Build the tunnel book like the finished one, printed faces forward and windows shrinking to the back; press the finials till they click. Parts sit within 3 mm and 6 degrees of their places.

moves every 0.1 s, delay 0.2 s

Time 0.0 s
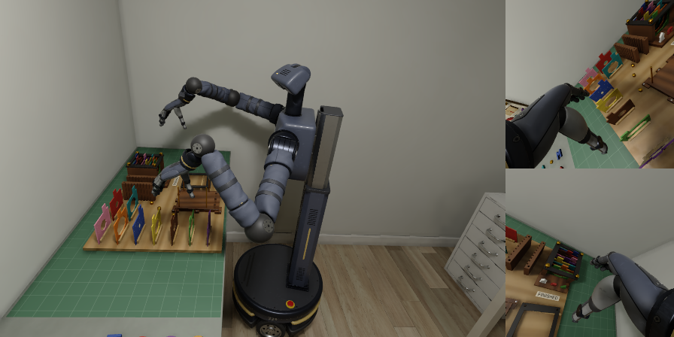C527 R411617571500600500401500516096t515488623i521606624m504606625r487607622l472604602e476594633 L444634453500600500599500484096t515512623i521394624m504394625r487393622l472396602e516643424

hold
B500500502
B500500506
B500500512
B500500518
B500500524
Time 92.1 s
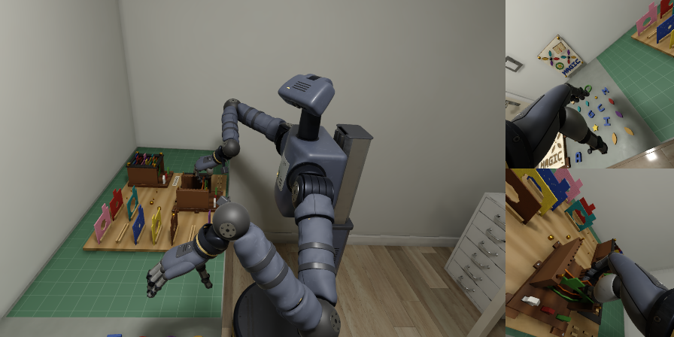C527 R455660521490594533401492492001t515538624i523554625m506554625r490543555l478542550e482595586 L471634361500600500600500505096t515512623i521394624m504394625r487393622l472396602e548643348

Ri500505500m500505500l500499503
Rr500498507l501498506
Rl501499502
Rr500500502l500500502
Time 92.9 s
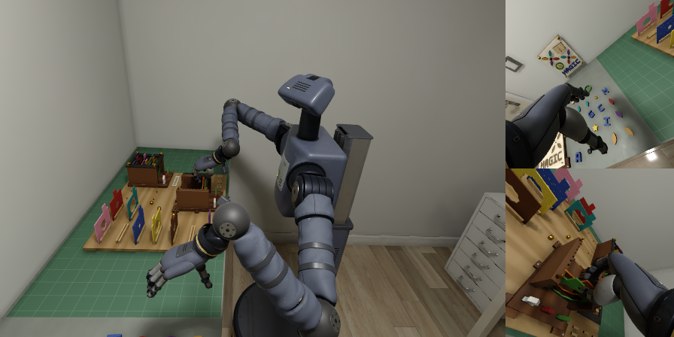C527 R455660521490594533401492492014t515532624i523562625m506561625r490541564l478540557e482595586 L471634361500600500600500506096t515512623i521394624m504394625r487393622l472396602e548643348

R501498500
R501489500
R499480500r500499501
R492473498499500500500e506485504
R483472496497500499500e507484503
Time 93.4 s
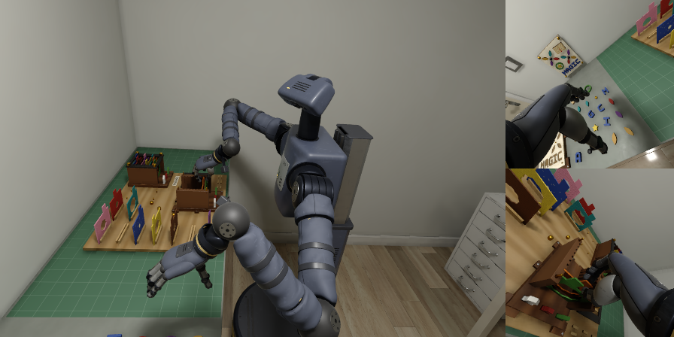C527 R456658521490594533401492492014t515532624i523561626m506561625r490541566l479540559e482594586 L471634361500600500600500505096t515512623i521394624m504394625r487393622l472396602e548643348

R471481493496500499500e502492499
R461494490495500499500l500499500e496500496
R454502487493500499500e492505492
R449505486493500500500e489508489
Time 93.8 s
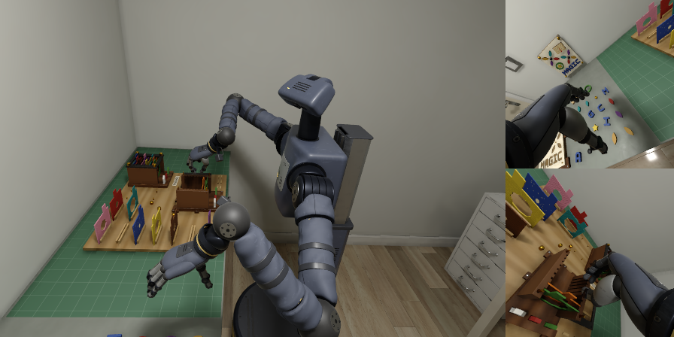C527 R448647519491595529401493493014t515532624i523561626m506561625r490540566l479540559e484589587 L471634361500600500600500505096t515512623i521394624m504394625r487393622l472396602e548643348

R447506486493500500500e488509488
R447507486492500500500e487509485
R447507486492500500500e486510482
R447506486492500500500e485510479
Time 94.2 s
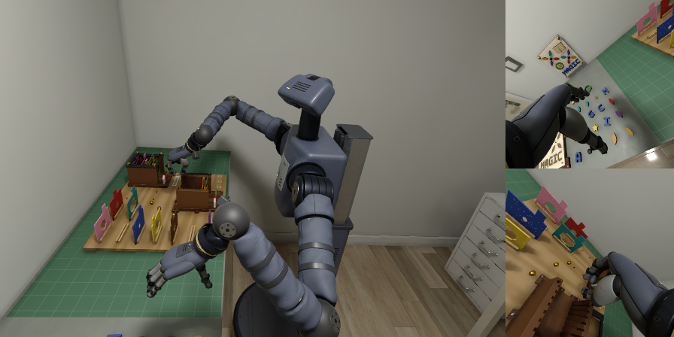C527 R427649513493598520400494494014t515532624i523561626m506561625r490540566l478539559e479592582 L471634361500600500600500506096t515512623i521394624m504394625r487393622l472396602e548643348

R447507486492500500500
R448507486493500500500
R453507487493500500500
R460507489494500500500
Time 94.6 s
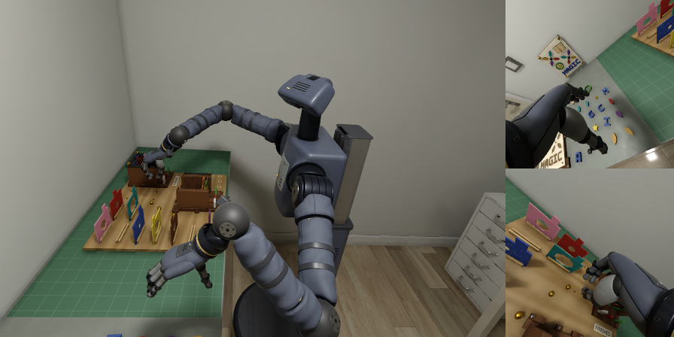C527 R403652506495600508400495495014t515532624i523561626m506561625r490540566l479539559e473596573 L471634361500600500600500506096t515512623i521394624m504394625r487393622l472396602e548643348

R474510493
R488512496498500501500e497506492
R496509498e498502496
hold
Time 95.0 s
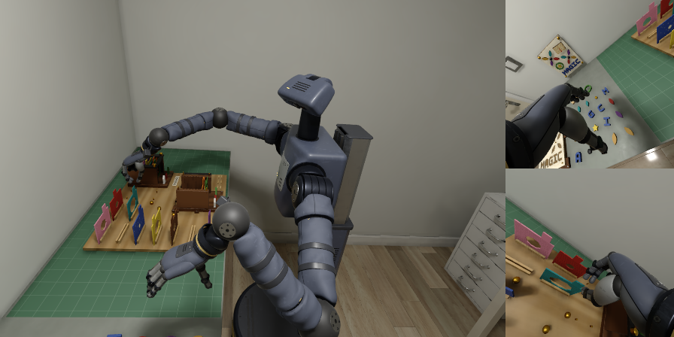C527 R387655501496600501400496495014t515532624i523561626m506561625r490540566l478539559e468602562 L471634361500600500600500506096t515512623i521394624m504394625r487393622l472396602e548643348

hold
hold
hold
R501507501500499500500t501501500i500498499m500499500
R501514501t501506499i500496499m500497499r500501498l500501499
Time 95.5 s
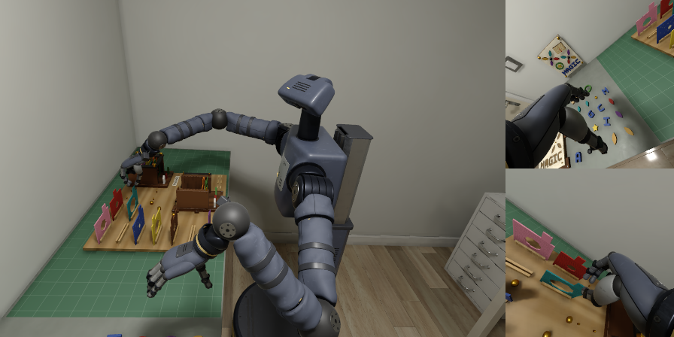C527 R385657501495600499400495495014t515532624i523561626m506561625r490540566l479539559e467602562 L471634361500600500600500505096t515512623i521394624m504394625r487393622l472396602e548643348

R500516500500499500500t500501500i500498500m500499500r500500499l501500500
R500514500t501505499i500497500m500497499r500500498l501500499
R500508500t500501501i500496501m500496501r500500501l500500501
hold
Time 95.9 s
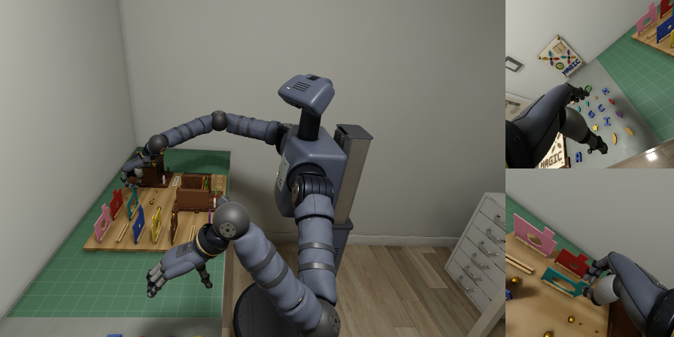C527 R386662501495600499400495494008t515536623i523558625m506560625r490540565l478539559e467604562 L471634361500600500600500506096t515512623i521394624m504394625r487393622l472396602e548643348

Rt499501501i500495500m500496501l500500501
Rt500504500i500495499m500495500
Rt500505500m500495499
Rt500503499m500498499
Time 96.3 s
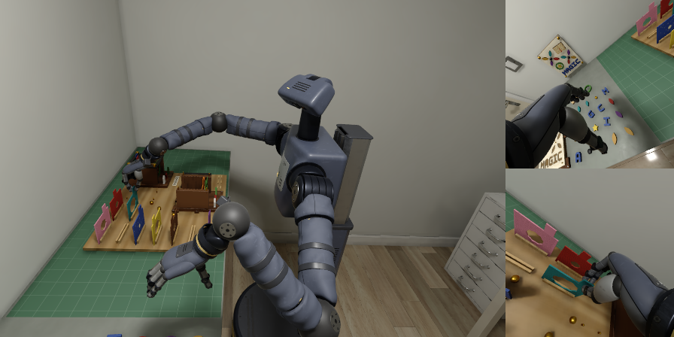C527 R386664501495600499400495494003t515537624i523554626m506556626r490540566l478539560e467606562 L471634361500600500600500506096t515512623i521394624m504394625r487393622l472396602e548643348

Rt501509496i499495498m500497497r500500498l500500498
Rt502515494i498492497m499494496r500500497l501500497
R500498500t502517493i498491496m499493496
R500490500r500500497l501501497
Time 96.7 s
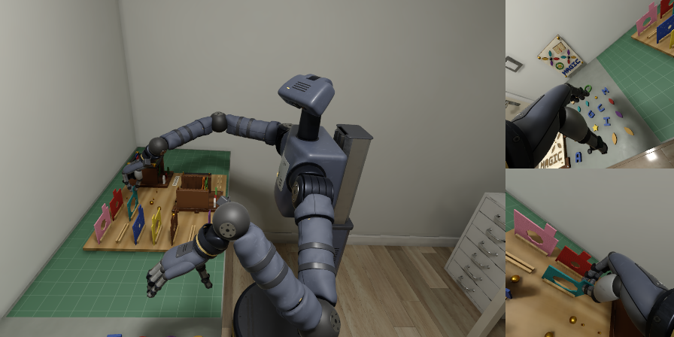C527 R386664501495600499400495494000t515538624i524552626m506553625r490540565l478539559e467606562 L471634361500600500600500505096t515512623i521394624m504394625r487393622l472396602e548643348

R501481500r500500497
R507474503l500500498
R514470506501500500500r500500497l500500498
R525472511e511481522
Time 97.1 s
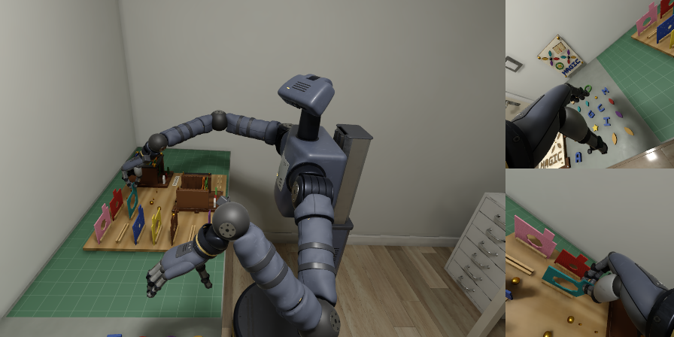C527 R386658501495600499400495493000t515539624i524552625m506553625r490540561l479540555e467604562 L471634361500600500600500506096t515512623i521394624m504394625r487393622l472396602e548643348

R535475514501500500500t502515494r500501497l500501498e515481528
R541476517501500500500e519484532
R543476518501500500500e521486532
R543476518502500500500r500501498l500501498e522487530
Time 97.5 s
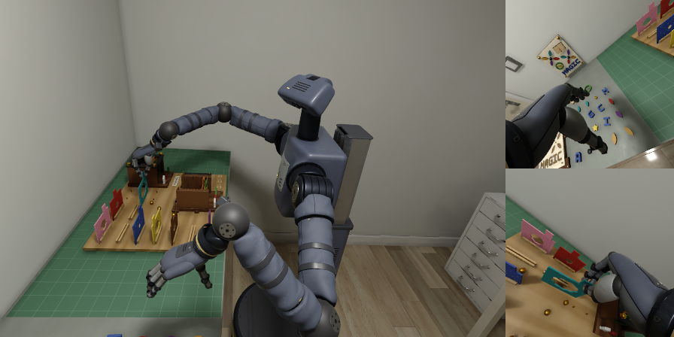C527 R398646506495600501400495494000t515539624i524552625m506553625r490541558l479540553e472596571 L471634361500600500600500505096t515512623i521394624m504394625r487393622l472396602e548643348

R542476517502500500500e522488527
R542476517e523489525
R542477517501500500500m500494497r499501499
R539484516
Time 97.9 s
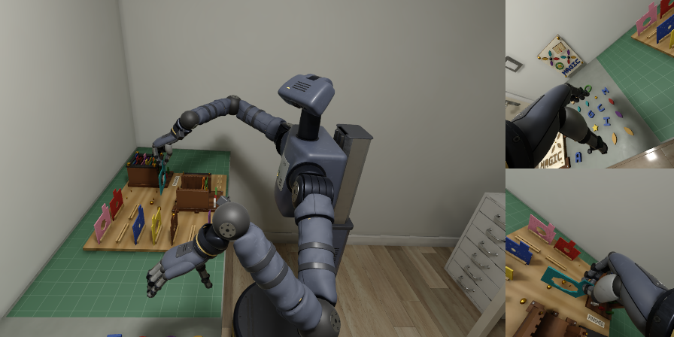C527 R417636514493600503400493493000t515539624i524552625m506553625r490542556l478541551e482591585 L471634361500600500600500505096t515512623i521394624m504394625r487393622l472396602e548643348

R537491515501500500500
R540497516502500499500
R544501518502500499500e527501522
R541503517501500500500
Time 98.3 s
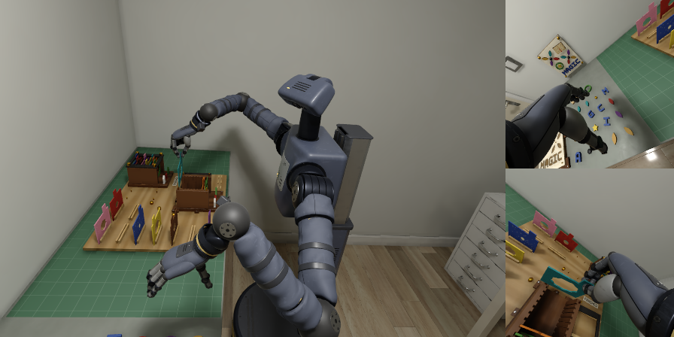C527 R434630521492600504401492493000t515539624i524552625m506553625r490542556l478542551e492589595 L471634361500600500600500505096t515512623i521394624m504394625r487393622l472396602e548643348

R534504514501500500500
R521508509
R509511504
R503509501
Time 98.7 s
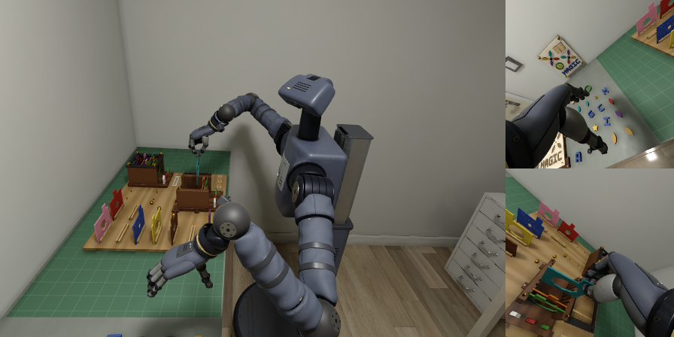C527 R450631528491599506401492493000t515539624i524552625m506553625r490542556l478542551e503591604 L471634361500600500600500505096t515512623i521394624m504394625r487393622l472396602e548643348

hold
hold
R500500500
Ri497491496r500501500
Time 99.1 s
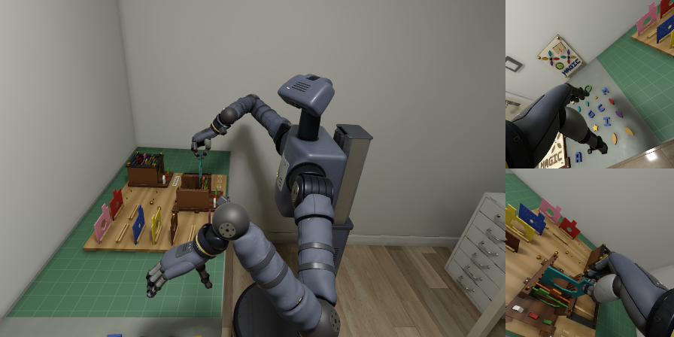C527 R452634528492600506401493493000t515539624i524552625m506553625r490542556l478542551e504592605 L471634361500600500600500506096t515512623i521394624m504394625r487393622l472396602e548643348

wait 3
R500500500500501500500
R499501499499503500500
R499502499499504500500
R499504500
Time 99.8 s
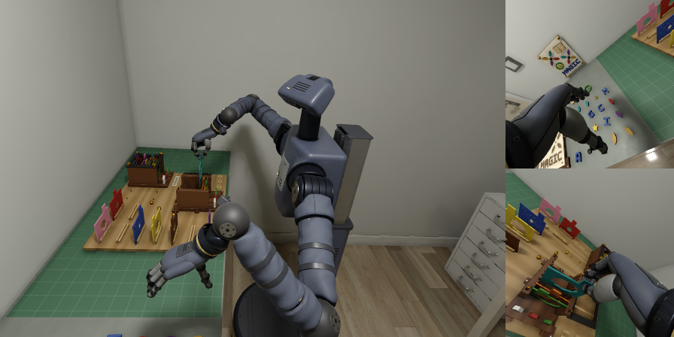C527 R452634528492600506400493494000t515539624i524552625m506553625r490543556l478542551e504592605 L471634361500600500600500505096t515512623i521394624m504394625r487393622l472396602e548643348

R500505500
R501505500
R501504500
R500504498
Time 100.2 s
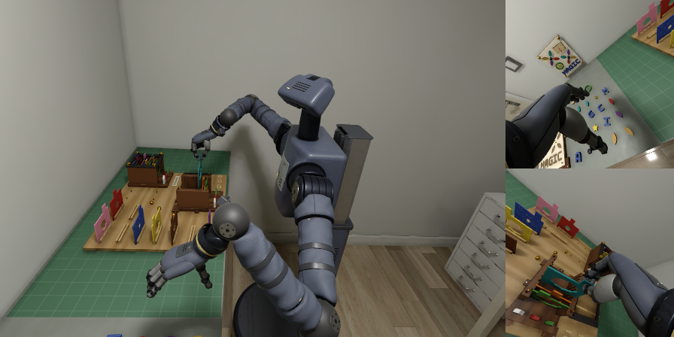C527 R451636528493600506400493497000t515539624i524552625m506553625r490543556l478542551e503593604 L471634361500600500600500505096t515512623i521394624m504394625r487393622l472396602e548643348

R500504498
R500504500499500500500
R500504502498500500500
R500503502
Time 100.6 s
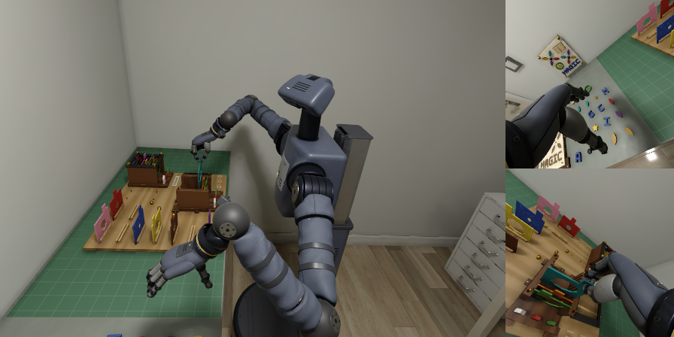C527 R452638528493600506400493497000t515539624i524552625m506553625r490543556l478542551e502593604 L471634361500600500600500506096t515512623i521394624m504394625r487393622l472396602e548643348

hold
hold
hold
R500509503497500500500
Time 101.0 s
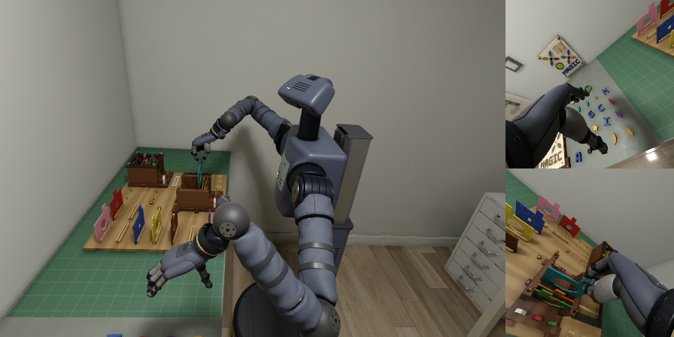C527 R451639528493600504400493497000t515539624i524552625m506553625r490543556l478542551e503594605 L471634361500600500600500505096t515512623i521394624m504394625r487393622l472396602e548643348

R500519506494500500500
R501529505495500500500
R501535502e503512503
R500534500e498509499
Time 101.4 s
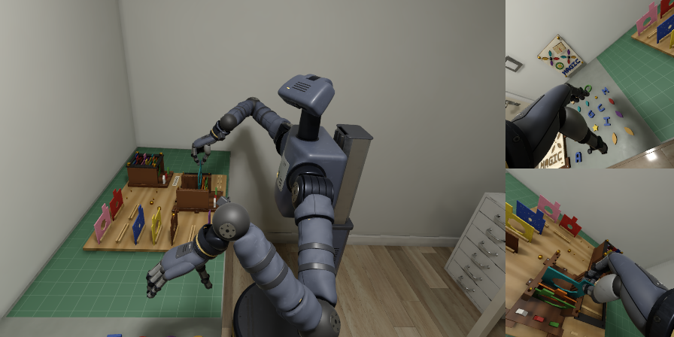C527 R451643529493600500400493498000t515539624i524552625m506553625r490543556l478542551e506597607 L471634360500600500600500505096t515512623i521394624m504394625r487393622l472396602e548643348

R500528499
R500519500
R500511501t502512496i498493497m500496498
R500505500t501504499i499498499m500499499
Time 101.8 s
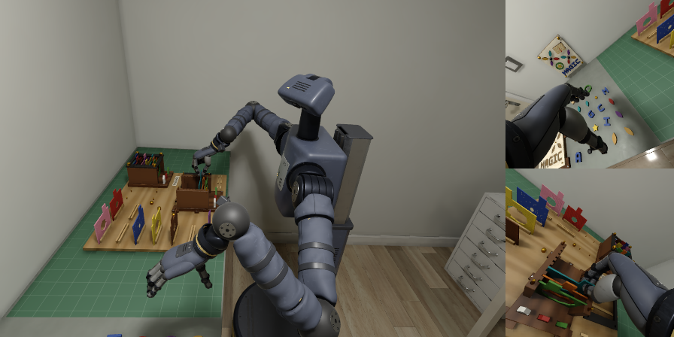C527 R451657529493600498400493498000t515539624i524552625m506553625r490543556l478542551e506602608 L471634360500600500600500506096t515512623i521394624m504394625r487393622l472396602e548643348

Rt500499500i500501500m500501500
Rt500498500i500502500m500502500
Rt500497500i500503500m500503500
Rt500496500i500504500m500504500
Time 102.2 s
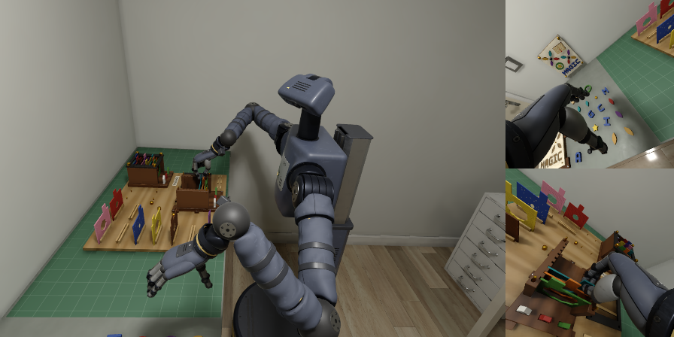C527 R451660529493600498400493498000t515538624i523553625m506554625r490543556l478542551e506603608 L471634361500600500600500505096t515512623i521394624m504394625r487393622l472396602e548643348

Rt500494500i500507500m500506500r500498503l500499504
Rt500497500r500498506l500499503
Ri500504500r500499504l501498506
Rr500500502l500500503
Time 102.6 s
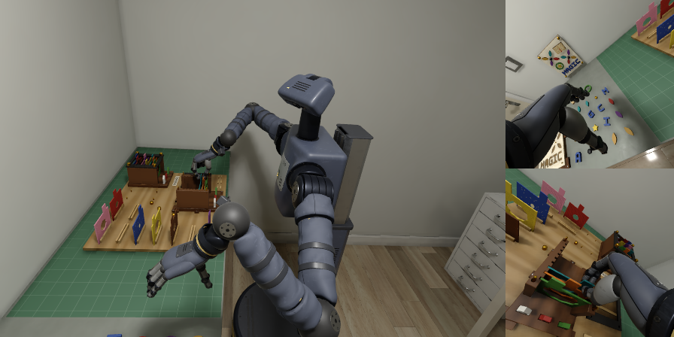C527 R451660529493600498400493498009t515534624i524557625m506558625r490542557l478541552e506603607 L471634361500600500600500505096t515512623i521394624m504394625r487393622l472396602e548643348

Rr500500502l500501503
Rt500499500l500500502
Rr500500502
Rr500500502
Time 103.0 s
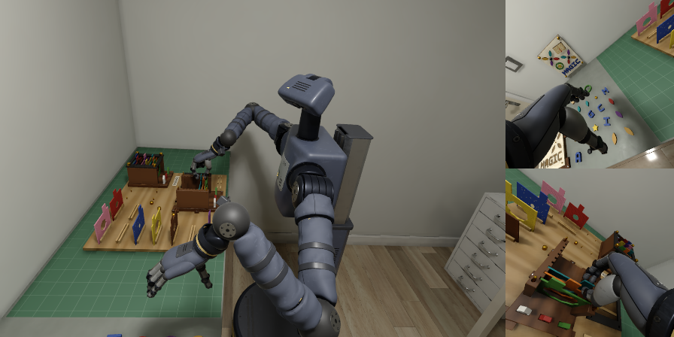C527 R451660529493600498400493498014t515532624i524561625m506561625r490541562l478541557e506603607 L471634361500600500600500506096t515512623i521394624m504394625r487393622l472396602e548643348

Rr500500502l501500501
R500498500r500500502l501500501
R500490500
R500481499r500499501l500499501
R498474494r500499501
R494472486
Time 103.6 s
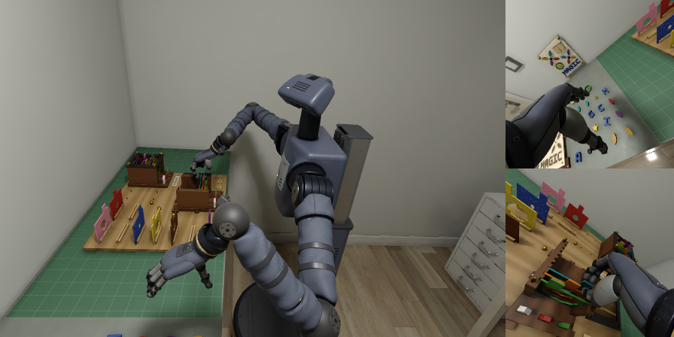C527 R451658529493600498400493498014t515531624i524561625m506561625r490541565l479540559e506603608 L471634361500600500600500506096t515512623i521394624m504394625r487393622l472396602e548643348

R489481475500500499500e472484481
R485493465e462485472
R482500457
R481504452501499500500
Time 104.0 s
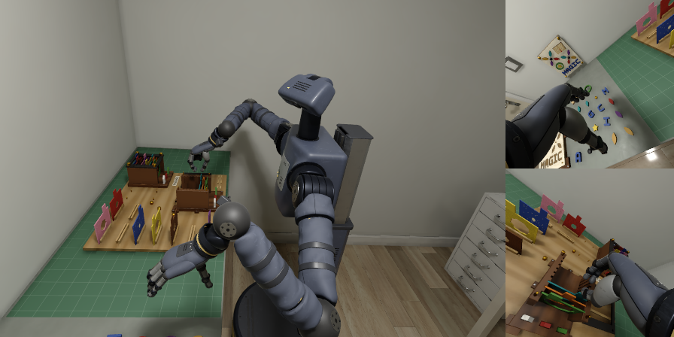C527 R449648523493600498400493498014t515531624i524561625m506561625r490540566l478539560e500597603 L471634361500600500600500506096t515512623i521394624m504394625r487393622l472396602e548643348

R480505451
R480505451500499499500e465496453
R480505451e470497453
R480504451e474499453
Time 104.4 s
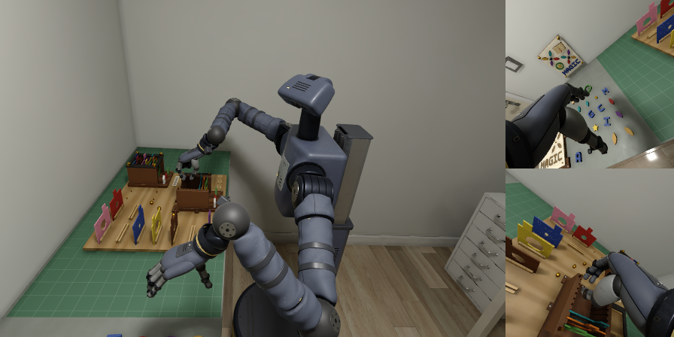C527 R441649503494600499400494497014t515531624i524561625m506561625r490540566l478539560e481595585 L471634361500600500600500506096t515512623i521394624m504394625r487393622l472396602e548643348

R480504451500499500500
R480505451
R480505451
R481505452500499500500e489504451
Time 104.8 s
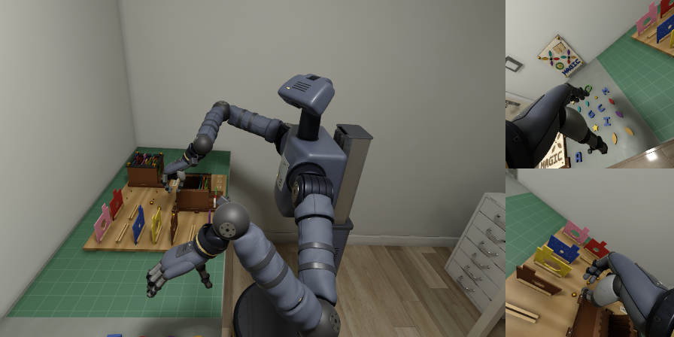C527 R432651481496600499400496496014t515531624i524561625m506561625r490540566l478539560e469594563 L471634361500600500600500506096t515512623i521394624m504394625r487393622l472396602e548643348

R483505457e493503456
R485505465
R490508479
R495511491
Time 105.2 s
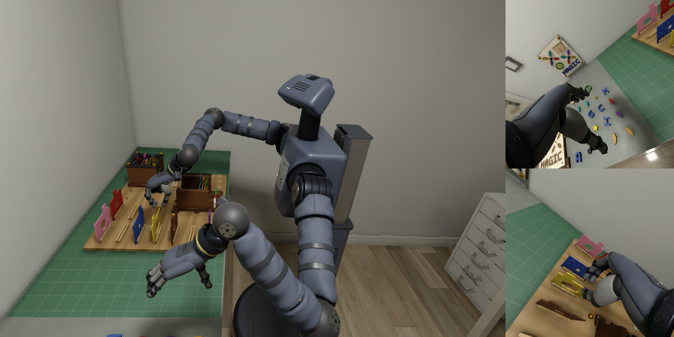C527 R424654460497600500400497495014t515531624i524561625m506561625r490540566l478539560e464596542 L471634360500600500600500506096t515512623i521394624m504394625r487393622l472396602e548643348

R499508498
R500503500
hold
hold
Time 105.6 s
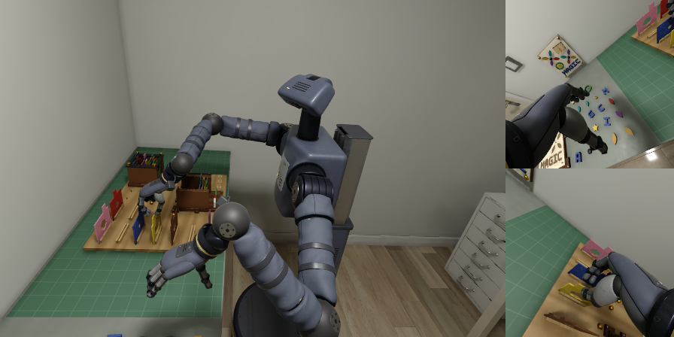C527 R421657454496600499400496495014t515531624i524561625m506561625r490540566l478539560e463599535 L471634361500600500600500506096t515512623i521394624m504394625r487393622l472396602e548643348

hold
hold
hold
R500506501501500500500t500502500i500498500m500499500
R500512501t501503500i500499500l501500499
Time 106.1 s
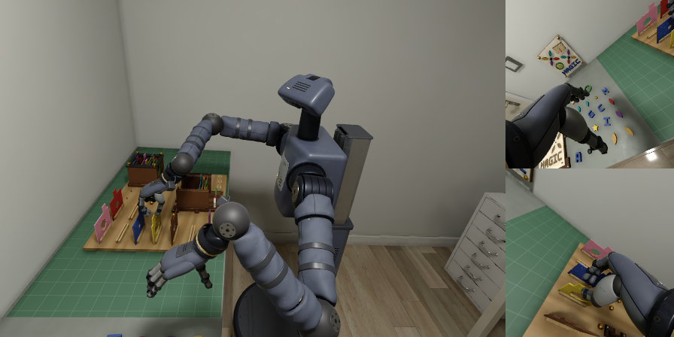C527 R421658454496600499400496495014t515531624i524561625m506561625r490540566l478539560e463599535 L471634361500600500600500506096t515512623i521394624m504394625r487393622l472396602e548643348

R501514501t500502500i500499500l501500500
R501512501t500502500i500499500m500499500l500500499
R500507501t501507498i499496499m500496499r500501498l500501498
Rt500503500i500496500m500496500r500501500l500501500
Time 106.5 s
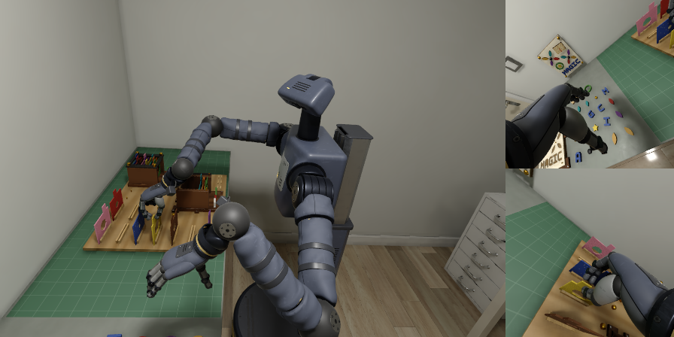C527 R421662454496600500400496494011t515534624i524560625m506560625r490540566l479539560e463602535 L471634361500600500600500506096t515512623i521394624m504394625r487393622l472396602e548643348

Rt500502501m500496501r500500501l500500501
Ri501497501m500497501
R500500500t500502500i500496500m500496500
Rt500504500i500495500m500495500
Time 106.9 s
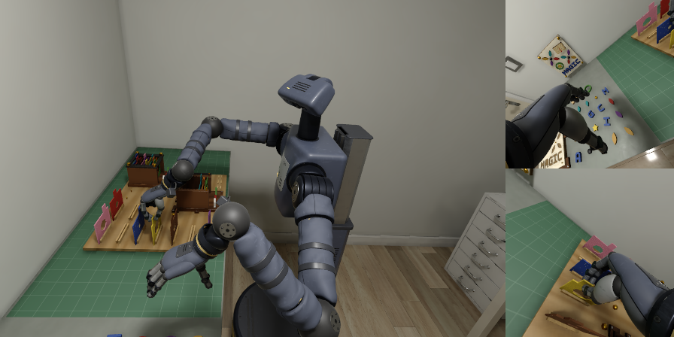C527 R421663454496600500400496494004t515537624i523556625m506556625r490540566l478539559e463603535 L471634361500600500600500506096t515512623i521394624m504394625r487393622l472396602e548643348

Rt500503500i500496500
Rt500506498i499497499m500498499r500500499l501500499
Rt501513495i498495498m499496497r500500497l501500497
Rt502518492i498493496m499494495
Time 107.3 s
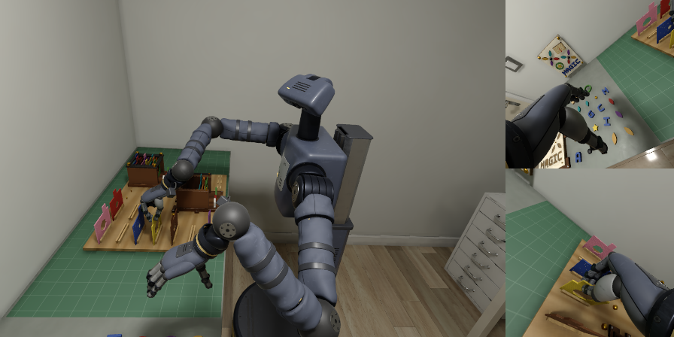C527 R421663454496600500400496494000t515537625i524553626m507553626r490540566l478539560e463603535 L471634361500600500600500505096t515512623i521394624m504394625r487393622l472396602e548643348

Rt502517494m499493496r500500497l501500497
Ri498491496m499492496r500500497l501501497
hold
Rr500500497l500500498
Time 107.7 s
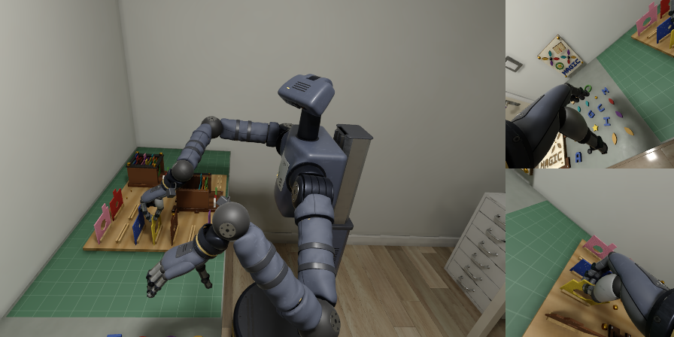C527 R421664454496600500400496494000t515540624i524553625m506553625r490540563l479539556e463603535 L471634361500600500600500505096t515512623i521394624m504394625r487393622l472396602e548643348

Rt502516494r500500497l500500498
hold
Rr500501497l500501498
R500498500
R500491500
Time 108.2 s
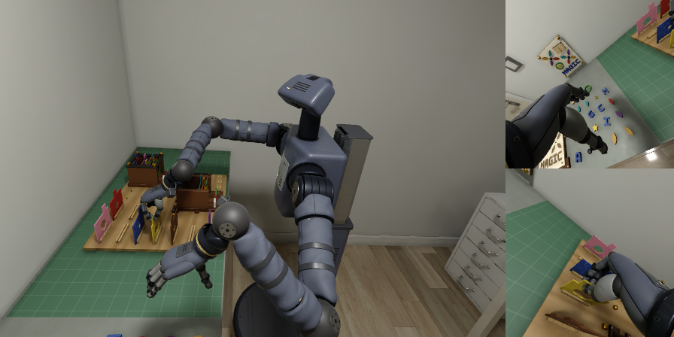C527 R421664454496600500400496494000t515540624i523553625m505553625r490540559l479540553e463603535 L471634361500600500600500505096t515512623i521394624m504394625r487393622l472396602e548643348

R501482501e501487502
R503474506r500501499l500501499
R506469512
R510467522499499500500
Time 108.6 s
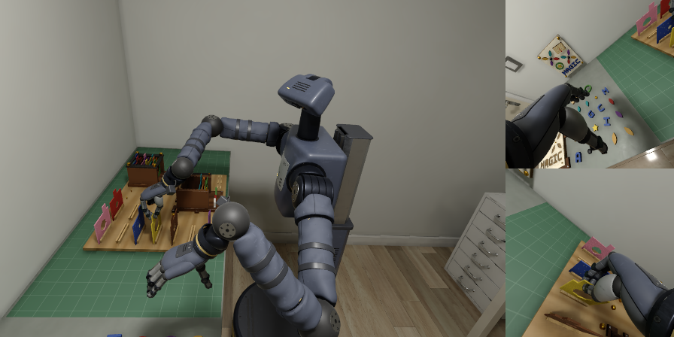C527 R421660454496600500400496494000t515540624i523553625m505553625r490541557l479541552e463600535 L471634361500600500600500506096t515512623i521394624m504394625r487393622l472396602e548643348

R513467531r499502499
R515466535499500500500e509481536
R516466535e512479536
R516468533499500500500e513483534
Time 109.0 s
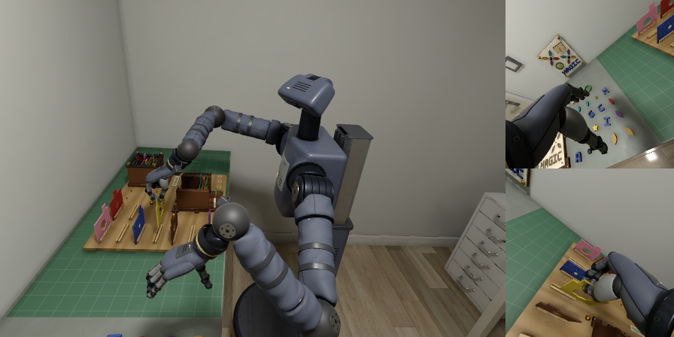C527 R425646463495600499400495494000t515540624i523553625m505553625r490542556l478542551e465593546 L471634360500600500600500505096t515512623i521394624m504394625r487393622l472396602e548643348

R516471532499500500500e514487534
R516482535499500500500e516492537
R517492538499501500500
R519498542499501500500
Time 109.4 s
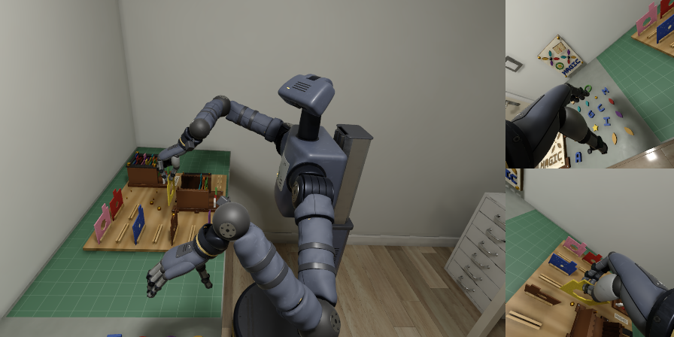C527 R432632478495600497400495494000t515540624i523553625m505553625r490543556l478542551e470586562 L471634360500600500600500505096t515512623i521394624m504394625r487393622l472396602e548643348

R521500545499500500500
R521501547499500500500
R521501545499500500500e535507545
R518502539499500500500
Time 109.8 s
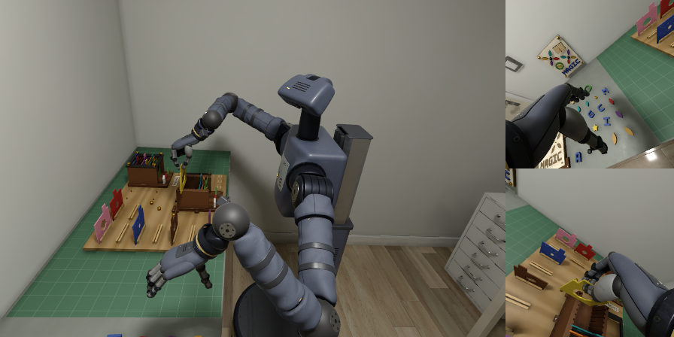C527 R440630496494600495400494495000t515540624i523553625m505553625r490543556l478542551e480587581 L471634361500600500600500505096t515512623i521394624m504394625r487393622l472396602e548643348

R514503530499500500500
R508507518
R504511509
R501509503
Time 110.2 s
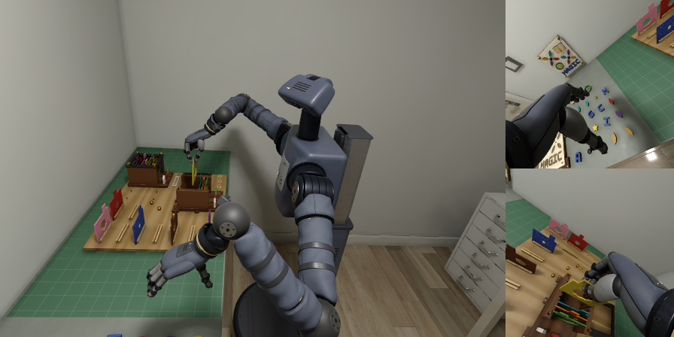C527 R448631513493599493400493495000t515540624i523553625m505553625r490543556l478542551e494591597 L471634361500600500600500505096t515512623i521394624m504394625r487393622l472396602e548643348

hold
hold
hold
Rt501516494
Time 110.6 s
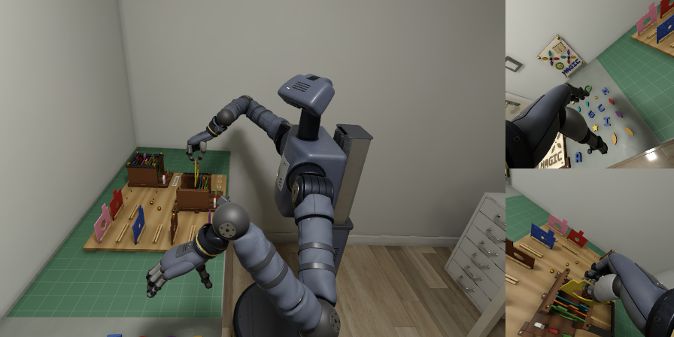C527 R449634516493600493400493495000t515540624i523553625m505553625r490543556l478542551e496593600 L471634361500600500600500506096t515512623i521394624m504394625r487393622l472396602e548643348

hold
hold
hold
R501500501500499499500
R501502501
